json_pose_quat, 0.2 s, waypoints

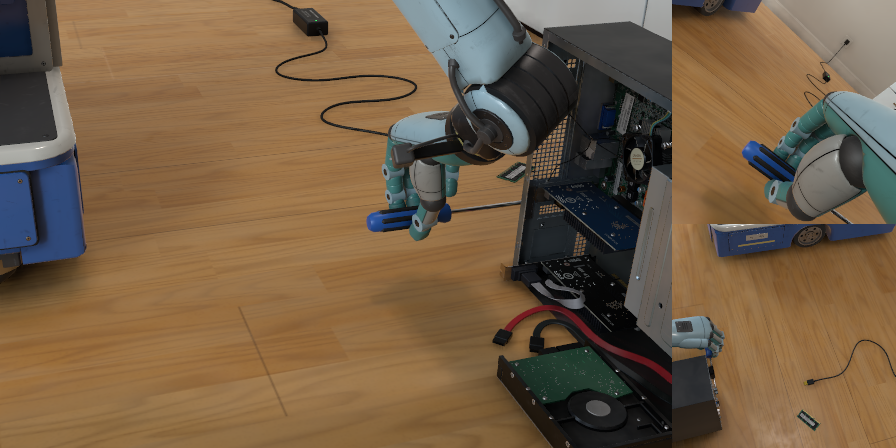R 443 620 93, -23 5 -97, -97 -6 23, 18, tips 18 38 148, 25 74 149, 5 73 149, -16 72 145, -33 70 130. Camera 1283 236 573, -83 29 -47, 32 95 3
{"arm": {"position": [0.443, 0.620, 0.093], "rotation": [0.062, 0.721, -0.683, -0.099], "gripper": 0.018, "thumb": [0.018, 0.038, 0.148], "index": [0.025, 0.074, 0.149], "middle": [0.005, 0.073, 0.149], "ring": [-0.016, 0.072, 0.145], "little": [-0.033, 0.070, 0.130]}}

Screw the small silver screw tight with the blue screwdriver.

{"arm": {"position": [0.445, 0.617, 0.098], "rotation": [0.049, 0.729, -0.680, -0.061], "gripper": 0.003, "thumb": [0.016, 0.057, 0.142], "index": [0.024, 0.063, 0.145], "middle": [0.005, 0.065, 0.145], "ring": [-0.015, 0.069, 0.144]}}
